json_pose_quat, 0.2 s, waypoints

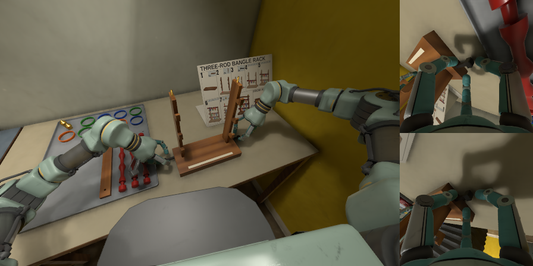R 513 -282 34, -8 44 -89, -80 -56 -20, 39, tips 0 -28 146, 24 14 146, -24 14 146. L 443 78 35, 8 -47 -88, -10 87 -48, 39, tips 0 28 146, 24 -13 147, -24 -14 147. Base. Head -10 48. Camera 103 -15 552, 66 -12 -75, -17 -98 0
{"right": {"position": [0.513, -0.282, 0.034], "rotation": [0.184, -0.873, 0.430, 0.139], "gripper": 0.039, "thumb": [0.000, -0.028, 0.146], "index": [0.024, 0.014, 0.146], "middle": [-0.024, 0.014, 0.146]}, "left": {"position": [0.443, 0.078, 0.035], "rotation": [0.026, -0.060, 0.967, -0.247], "gripper": 0.039, "thumb": [0.000, 0.028, 0.146], "index": [0.024, -0.013, 0.147], "middle": [-0.024, -0.014, 0.147]}, "base": [0.000, 0.000, 0.000], "head": [-0.175, 0.838]}

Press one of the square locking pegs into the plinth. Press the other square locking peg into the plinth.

{"right": {"position": [0.513, -0.279, 0.039], "rotation": [0.264, -0.859, 0.396, 0.189], "gripper": 0.040}, "left": {"position": [0.444, 0.075, 0.039], "rotation": [0.033, -0.086, 0.939, -0.332], "index": [0.024, -0.014, 0.147], "middle": [-0.024, -0.013, 0.147]}}
